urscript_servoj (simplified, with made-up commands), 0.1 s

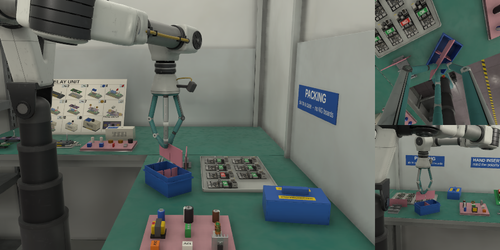R joints 76 47 -86 107 -101 86 25, 448 -139 923, -1 1 -100, -82 -58 0, 0, tips 0 -7 200, 5 4 199, -5 4 199. Torso joints 428. Camera 522 -1037 1162, -1 98 -20, 100 1 0
servoj([1.3234, 0.8204, -1.5094, 1.8649, -1.7678, 1.4970, 0.4331])
rq_move(255)
set_thumb([0.000, -0.007, 0.200])
set_index([0.005, 0.004, 0.199])
set_middle([-0.005, 0.004, 0.199])
set_torso([0.428])

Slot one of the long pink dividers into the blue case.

servoj([1.3196, 0.8263, -1.5128, 1.8584, -1.7723, 1.4920, 0.4012])
rq_move(251)
set_thumb([0.000, 0.006, 0.195])
set_index([-0.005, -0.007, 0.193])
set_middle([0.004, -0.007, 0.194])
